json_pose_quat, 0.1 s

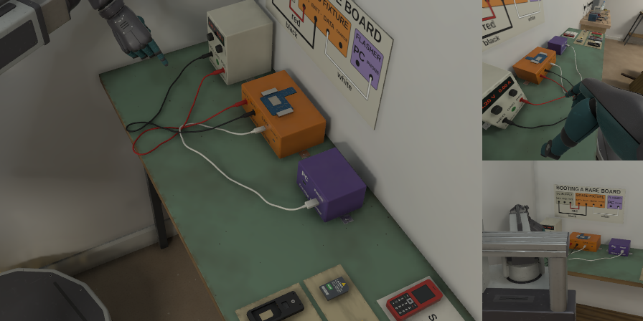R 660 32 1007, 53 5 -85, -23 -95 -20, 65, tips 15 -10 122, 15 103 119, 6 36 87, -9 31 78, -18 32 70. Camera -9 -1044 1994, 44 50 -75, 74 -67 -1
{"arm": {"position": [0.660, 0.032, 1.007], "rotation": [0.066, -0.950, 0.142, -0.269], "gripper": 0.065, "thumb": [0.015, -0.010, 0.122], "index": [0.015, 0.103, 0.119], "middle": [0.006, 0.036, 0.087], "ring": [-0.009, 0.031, 0.078], "little": [-0.018, 0.032, 0.070]}}

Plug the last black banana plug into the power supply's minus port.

{"done": true}
